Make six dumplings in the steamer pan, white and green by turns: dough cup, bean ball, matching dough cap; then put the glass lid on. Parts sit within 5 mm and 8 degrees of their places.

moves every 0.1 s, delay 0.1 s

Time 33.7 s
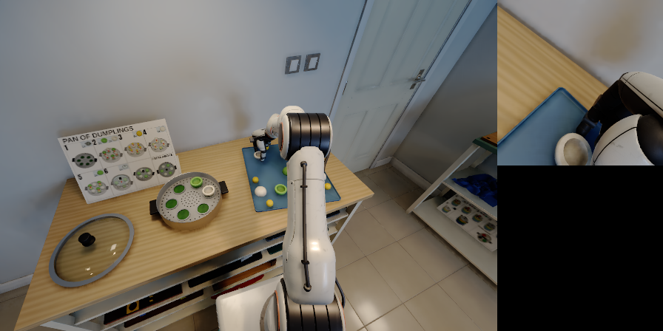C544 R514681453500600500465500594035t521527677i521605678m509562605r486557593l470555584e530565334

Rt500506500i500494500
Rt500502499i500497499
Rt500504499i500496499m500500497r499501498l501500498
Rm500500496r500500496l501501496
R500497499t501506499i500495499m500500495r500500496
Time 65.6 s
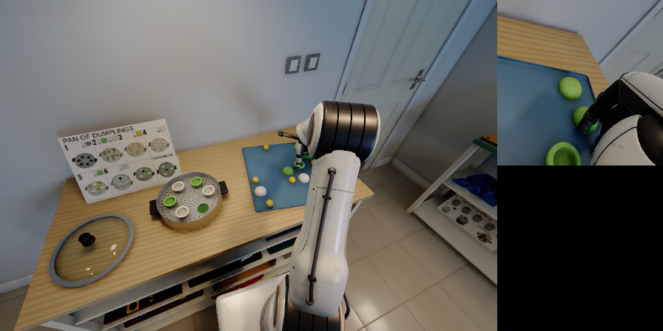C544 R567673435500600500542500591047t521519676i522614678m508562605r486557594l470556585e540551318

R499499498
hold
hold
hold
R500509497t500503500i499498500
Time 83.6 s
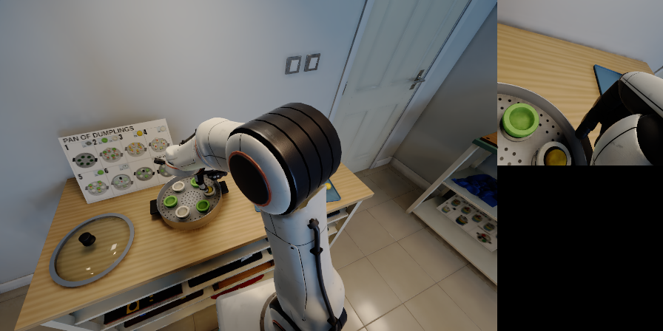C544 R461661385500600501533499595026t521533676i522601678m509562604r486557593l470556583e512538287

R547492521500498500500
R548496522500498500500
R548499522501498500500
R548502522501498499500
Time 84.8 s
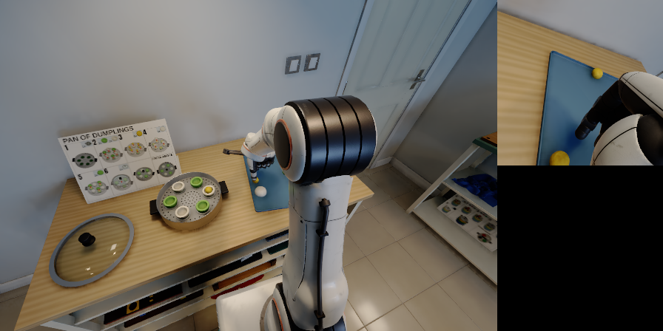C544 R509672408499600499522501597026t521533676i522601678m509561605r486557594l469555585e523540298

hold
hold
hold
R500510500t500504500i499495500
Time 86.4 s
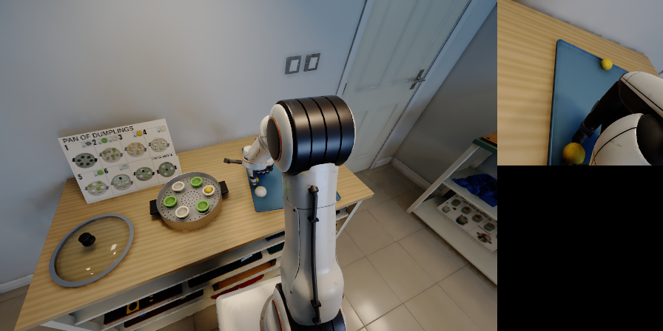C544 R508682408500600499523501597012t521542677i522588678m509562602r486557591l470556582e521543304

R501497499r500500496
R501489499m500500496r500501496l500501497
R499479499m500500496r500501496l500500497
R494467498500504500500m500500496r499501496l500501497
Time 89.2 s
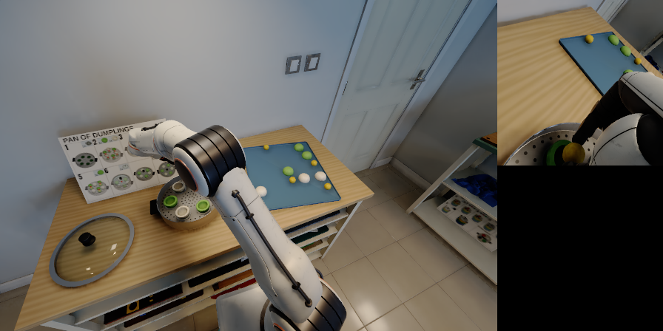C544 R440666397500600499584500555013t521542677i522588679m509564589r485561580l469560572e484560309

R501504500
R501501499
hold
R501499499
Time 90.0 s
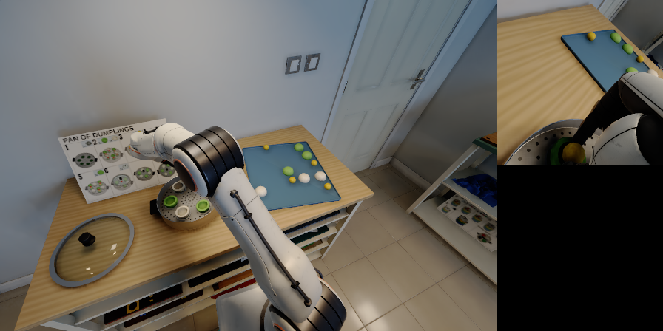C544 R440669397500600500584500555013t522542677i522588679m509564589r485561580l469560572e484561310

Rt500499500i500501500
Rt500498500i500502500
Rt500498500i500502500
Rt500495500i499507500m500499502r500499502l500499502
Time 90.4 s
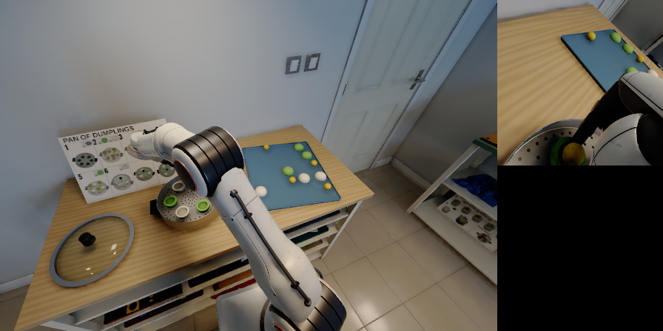C544 R440669397500600500584500555016t521540677i522590679m509564589r485561580l469560572e484561310

Rt500492500i499512500m500500503r500500505
Rt500495500i499509500m500498509r500499506l501497507
Ri500503500m499500508r501495506l502496506
Rm499500509r501496506l501498507
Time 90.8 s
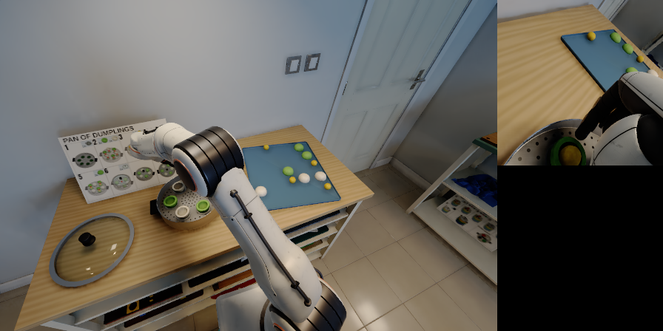C544 R440669397500600500584500555028t521533677i521601679m509563594r485560584l469558576e484561310

Rm500500503r500499507l501500505
R502497499m500500503
R503489500m500500503l500500502
R507479500i500499499l500500501
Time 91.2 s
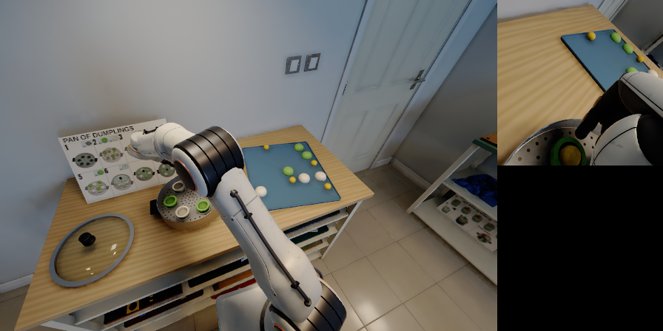C544 R440669397500600500584500555028t521533677i521601679m509562601r486557593l470556584e484560310

R522475502500499500500m500500503
R540478503500497500500
R552484504500496500500
R554489504500496500500m500500501
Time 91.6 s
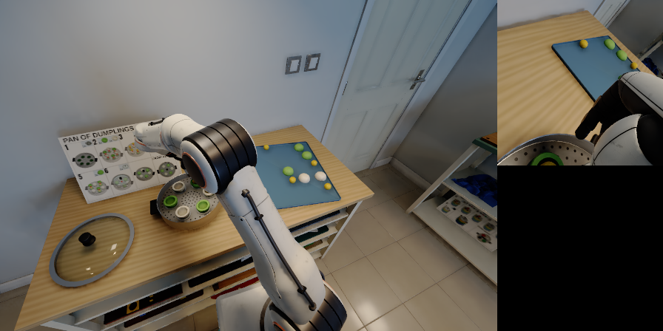C544 R449660398500600500582500557027t521533677i522601678m509562605r486557593l470556584e491554307

R555494504500496499500
R556496505501496499500
R556497505501496499500
R556497504500496499500
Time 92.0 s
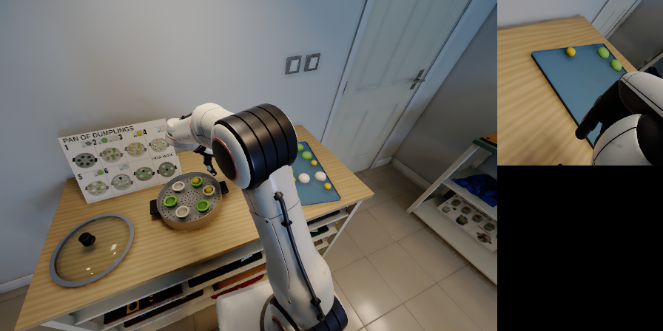C544 R472657401500600500578500562027t521533677i522601678m509562605r486557593l470556584e504545301

R556498504500496499500
R555499504501496499500
R555499504501496499500
R556499504501496499500
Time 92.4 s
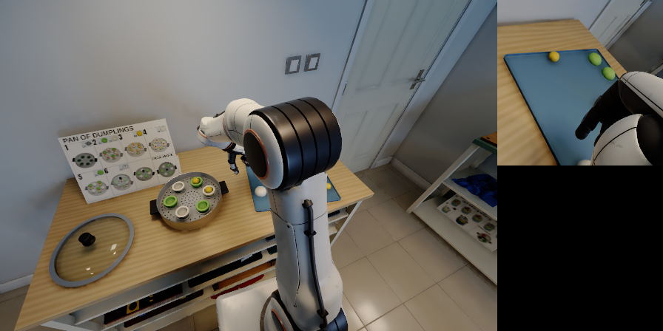C544 R496657403500600500574501567027t521533677i522601678m509562605r486557593l470556584e515540296

R555500505501497499500
R555502505500497499500
R555504505500496499500
R555506505501496499500
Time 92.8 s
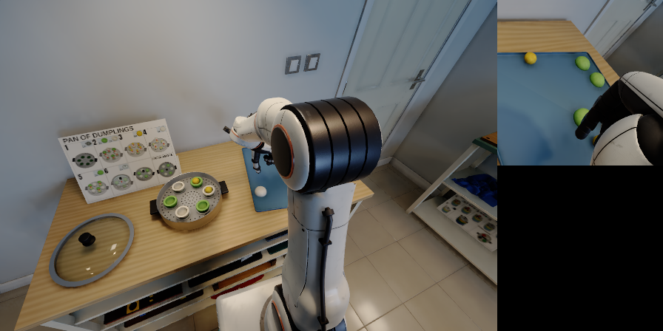C544 R520657406499600499570501572027t521533677i522601678m509562605r486557593l470556584e523538293

R555510504501496499500
R552514504501496499500
R546521504501496499500
R537527503501496499500
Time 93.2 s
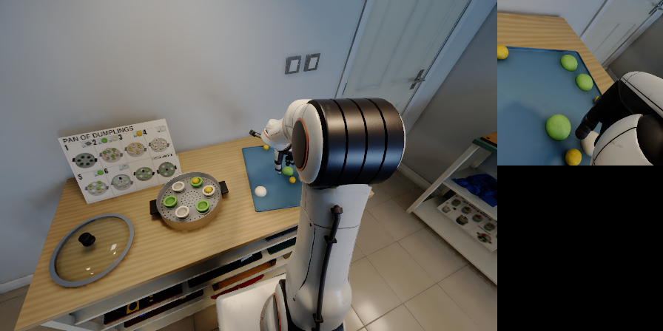C544 R543661408499600499565501576027t521533677i522601678m509562605r486557593l470556584e529538294

R523526502501497499500
R510521501
R503511500501499499500
R500503500
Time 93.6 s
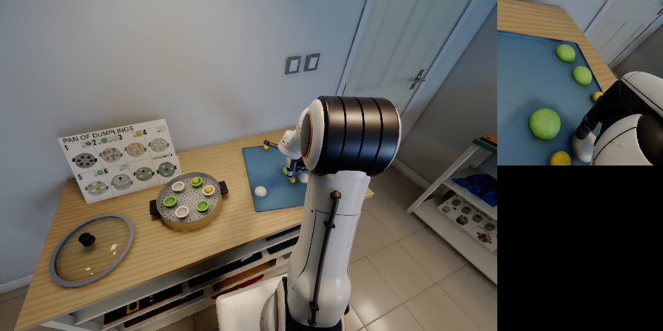C544 R554672409499600499561501579027t521533677i522601678m509562605r486557593l470556584e532541301

hold
hold
hold
hold
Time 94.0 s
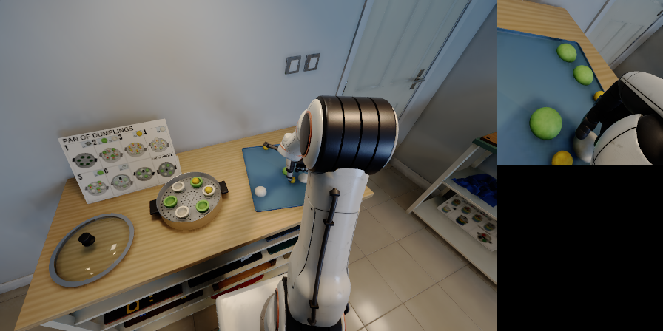C544 R554673409500600500561500580027t521533677i522601678m509562605r486557593l470556584e532541302

hold
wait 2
R499510498t500506499i500496500
R499520497
R499520498t500505500i500496500
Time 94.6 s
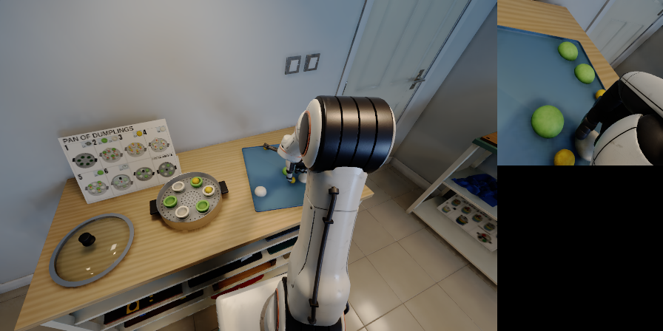C544 R553677409500600499560501580023t521536677i522599678m509562605r486557593l470556584e532541303

R500512499t500503500i499496500
R500505499t500503500i499496500
Rt500504500i500496500
Ri500495500
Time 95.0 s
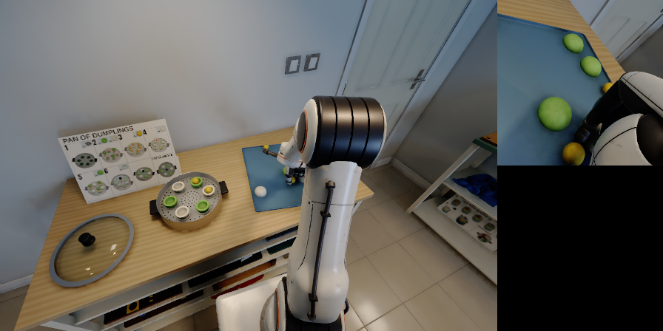C544 R553682409500600500561501580016t521540676i521594678m509562605r486557593l470556584e532543306

Rt500504500i500495500
Rt500504500i500495500
Rt500501499i500498499
R500500499t500504498i501495498m500500497r500500498l501500498
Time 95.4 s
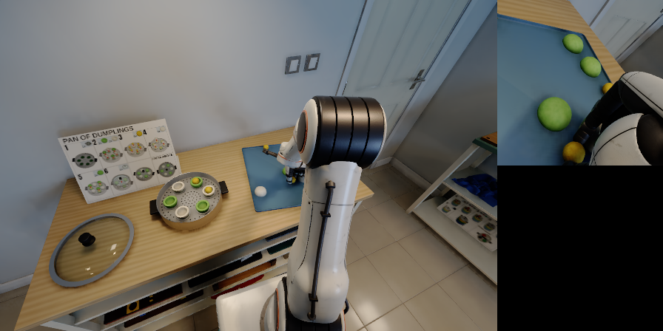C544 R553681409500600500561500580012t522543677i521591679m509562605r486557593l470556584e532543306

Rt500507498i501493498m500499495r500500496l501501496
Rm500500495r500500496
R500497499m500500495r500500496l501501496
R500489499m500500496r500500496l501501497
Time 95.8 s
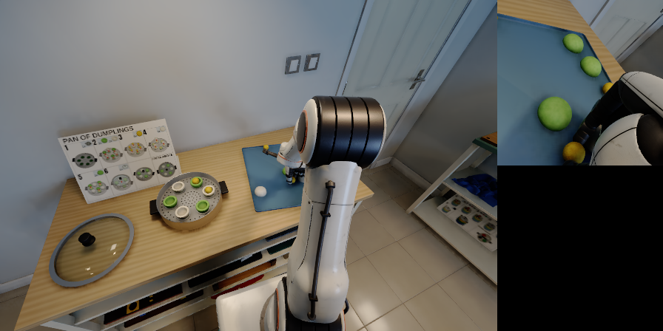C544 R553682408500600500561500580011t521544676i522589678m509562600r486557589l470557581e532543306

R498478499t501506499m500500496r500501496l500501497
R490466498501498500500m500500496r500501496l500501497
R480460496500496500500m500500496r500501496l500501497
R467464494499495500500t501507499m500500496r500501496l500501497
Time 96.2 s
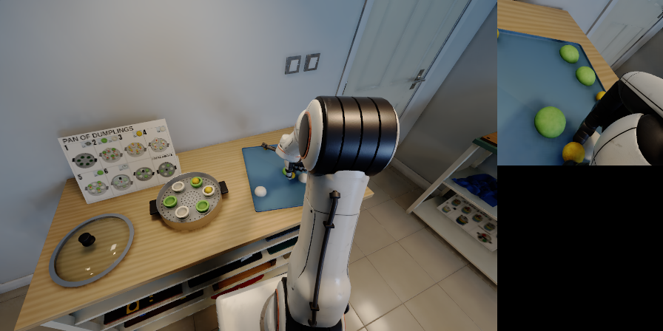C544 R551671408500600501559499581011t522544676i522589678m509562595r486558584l470558576e532540300

R457472493499494500500m500500496l500501497
R451481493499494500500m500501497r499501497
R448486492499494501500
R447491492499494501500m500501498r499502499l500500499
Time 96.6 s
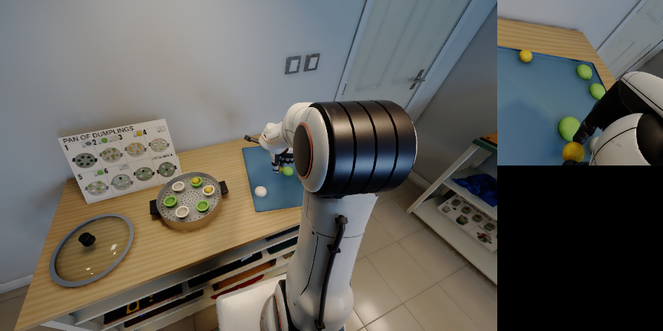C544 R532659406501600501552499585011t522544677i522590678m510563590r486559580l469559573e528537290

R446494492500494501500
R446497492499493501500
R447499492499493501500
R446499492499494501500
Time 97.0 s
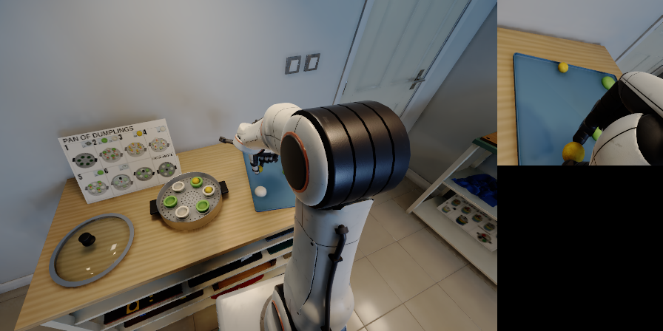C544 R509657403501600501544499590011t522544677i522590678m510564589r485560580l469559572e524536287

R445500492499494501500
R447500492500493501500
R447500492500493501500
R446500492499494502500
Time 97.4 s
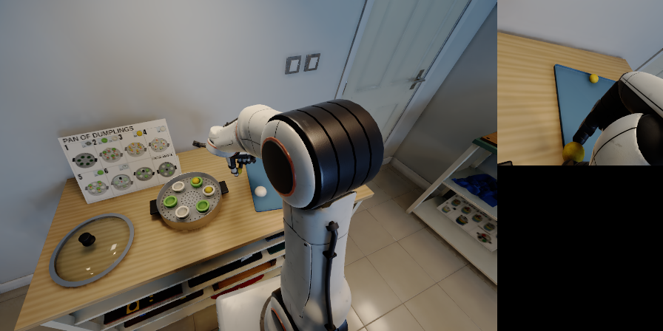C544 R486657399501600501536499593011t522544677i522590678m510564589r485561580l469559572e519537288

R447500492499494501500
R447500492500493501500
R446500492500493501500
R447500492500494501500
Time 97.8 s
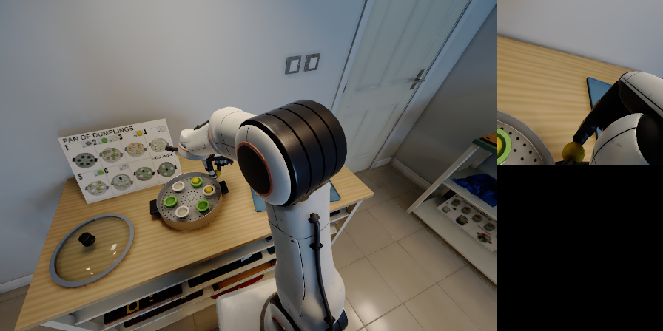C544 R463657396501600501527499596011t522544677i522590678m510564589r485561580l469559572e512539291

R447501492500494501500
R448502492499494501500
R448502492499494502500
R452503493500494502500
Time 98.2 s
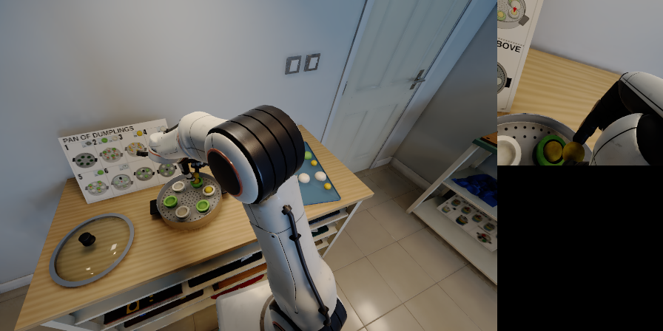C544 R439658392501600500519499598011t522544677i522590678m510564589r485561580l469559572e503542294

R457504494500494501500
R468506495500495501500
R480508496500496501500
R492505498
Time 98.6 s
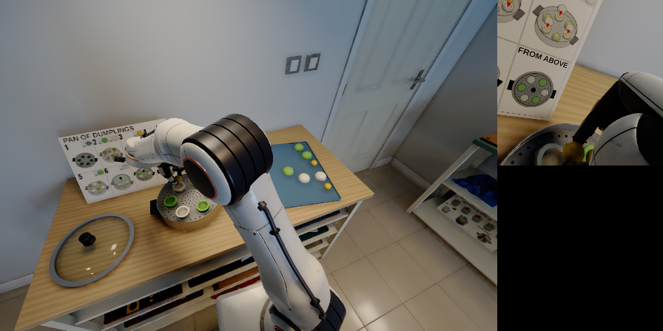C544 R422661390501600500511500599011t522544677i522590678m510564589r485561580l469559572e494547297

hold
R501498500
hold
R501500499
R502506499
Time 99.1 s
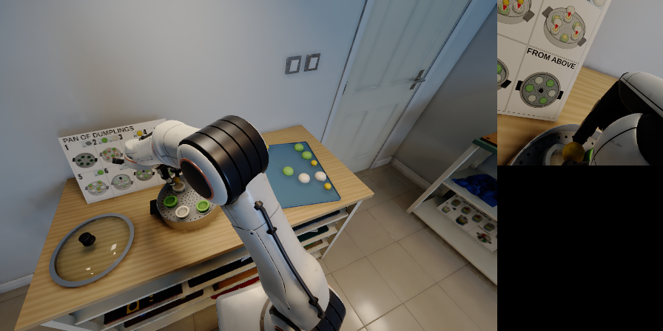C544 R421662390501600500510500599011t522544677i522590678m510564589r485561580l469559572e493548297

R503512498
R502514498
R502512498501500501500
R502508498
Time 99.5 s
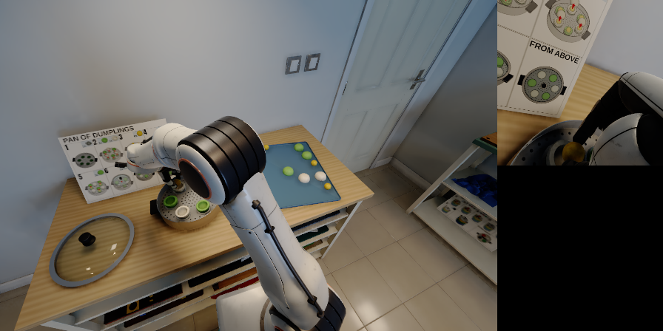C544 R421666389500600500510500599011t522544677i522590678m510564589r485561580l469559572e491549298

R502504499
R501501500500500500500
hold
hold
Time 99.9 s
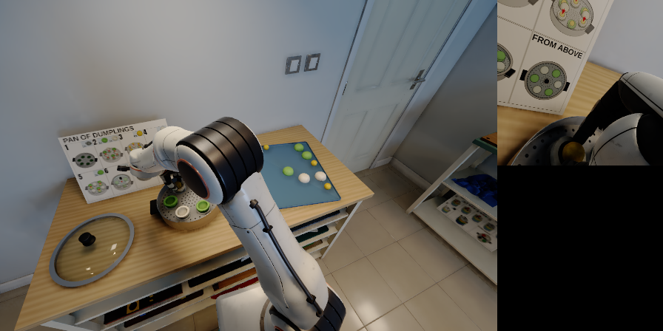C544 R421669389500600501510499600011t522544677i522590678m510564589r485561580l469559572e491550299

hold
hold
R501498499
hold
R502498499
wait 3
Rt500503499i500497499
Rt500501500i500499500
Rt500499500i500501500
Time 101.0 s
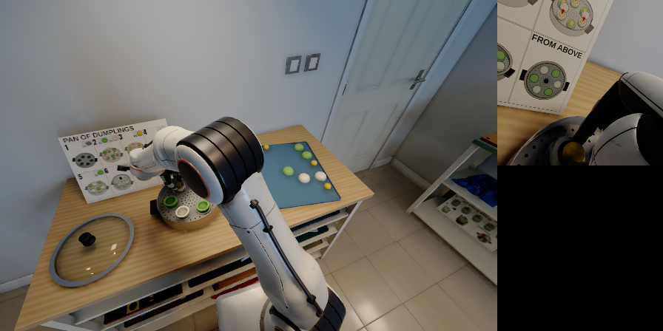C544 R421669389500600501510499599012t522543677i522590678m510564589r485561580l469559572e491549299

Rt500498500i500502500
Rt500498500i500502500
Rt500497500i500503500
Rt500491500i500508500m500499506r500499502l501498504
Rm500499508r500497509
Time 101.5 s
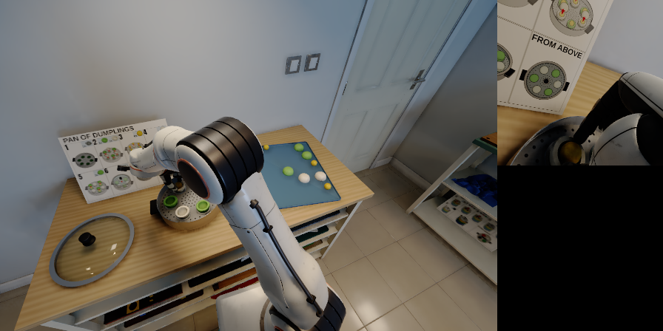C544 R421669389500600501510499599016t521541677i522593678m510564589r485561580l469559572e491549299

Rm499501510r500499507l501497508
Rm499500509r500499504l500499505
Rm500500503r500500503l500500504
Rm500500503r500500503l501500502
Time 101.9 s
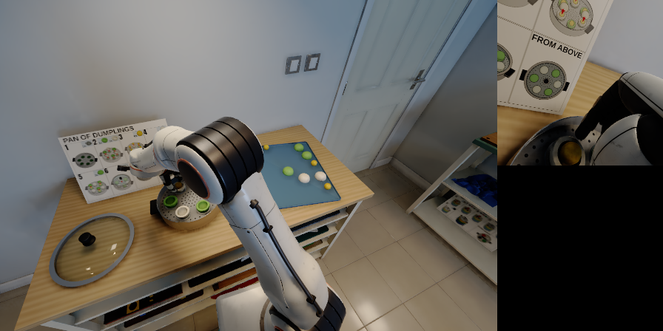C544 R421669389500600501510499600027t521533677i522600678m509563600r486558588l469556580e491549299

R501494500m500500503r500500503l501500502
R502484501r500500503l501500502
R511477507500502500500m500500502l501500502
R525476517500505500500m500499502r500499502
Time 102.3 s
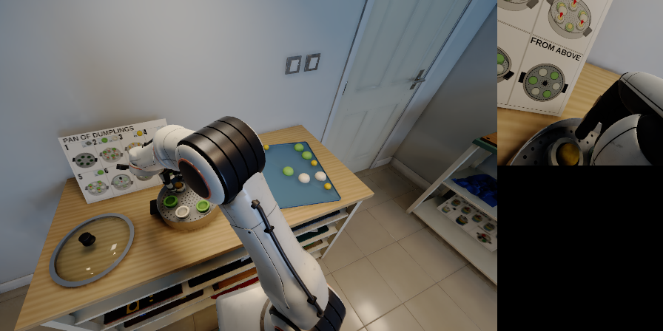C544 R421666389500600501510499599027t521533677i522601678m509562604r486558591l469556583e492549298

R535481526499507500500l500499501
R540487530499509500500m500500501
R542492531500510500500
R543494532501510500500l501500500
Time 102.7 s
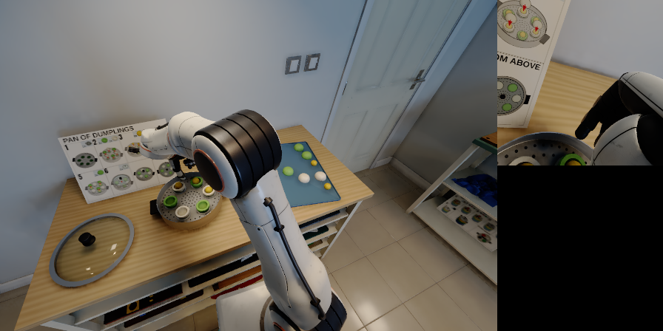C544 R434658400500600500520500598027t521533677i522601678m509561606r486557593l469555584e498547300

R542495532501510500500
R543497532500510499500
R543498532500510499500
R543499532501510499500
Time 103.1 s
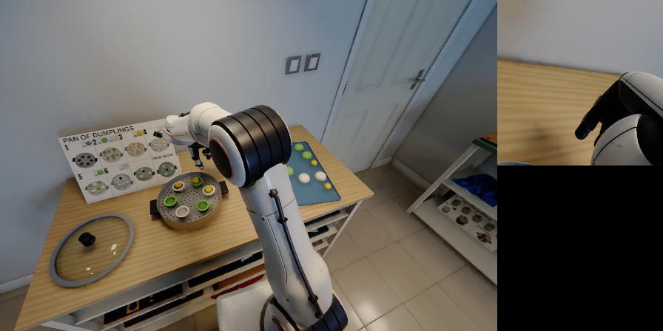C544 R452656414499600500534501594027t521533677i522601678m509562606r486557593l470555584e502548305

R543498532501509500500
R542499531501509500500
R543499532501510499500
R542499532501510499500
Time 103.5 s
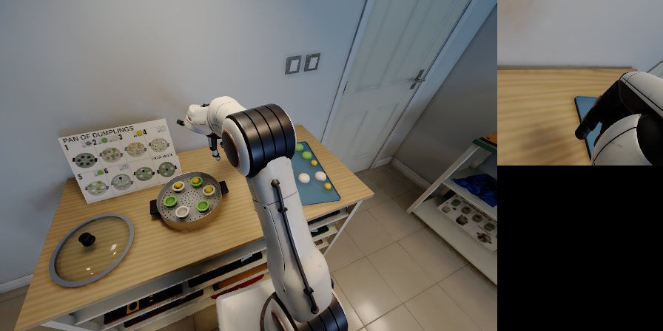C544 R470656428499600499547501588027t521533677i522601678m509562606r486557593l470555584e505551313

R542499532501510499500
R542499532501510499500
R542500532501510500500
R542501531501510500500
